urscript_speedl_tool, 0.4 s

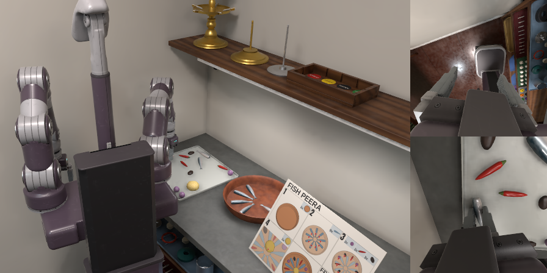R -150 1090 1758, 0 100 0, 78 0 -63, 19. L -552 982 1364, 0 100 -1, 98 0 20, 94. Base. Camera 1118, 1 48 88, 100 -3 0

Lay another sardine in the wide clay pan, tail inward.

speedl(in_tool([0.022, 0.156, -0.128, 0.00, 0.00, 0.10]), a=5) # right
rq_move(208) # right
speedl(in_tool([-0.001, -0.001, 0.000, 0.00, 0.00, 0.00]), a=5) # left
rq_move(0) # left
set_base([0.000, 0.000, 0.000])
